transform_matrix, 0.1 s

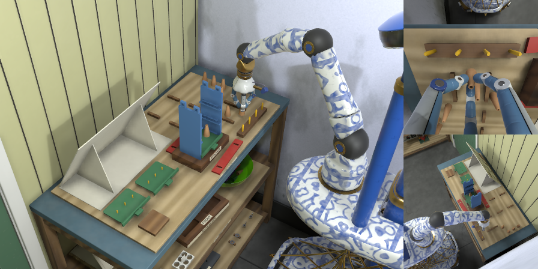R 533 -134 75, 0 0 -100, 50 87 0, 11, tips 0 -13 147, 13 7 146, -11 6 147. Base. Camera -161 1245 1290, 40 -63 -67, -84 -54 0
matrix: -0.866 0.500 0.003 0.533 0.500 0.866 -0.004 -0.134 -0.004 -0.002 -1.000 0.075; gripper: 0.011; thumb: 0.000 -0.013 0.147; index: 0.013 0.007 0.146; middle: -0.011 0.006 0.147
base: 0.000 0.000 0.000

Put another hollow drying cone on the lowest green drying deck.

matrix: -0.866 0.499 0.001 0.517 0.499 0.866 -0.004 -0.101 -0.003 -0.003 -1.000 0.106; gripper: 0.000; thumb: 0.000 -0.008 0.144; index: 0.006 0.003 0.143; middle: -0.004 0.002 0.143
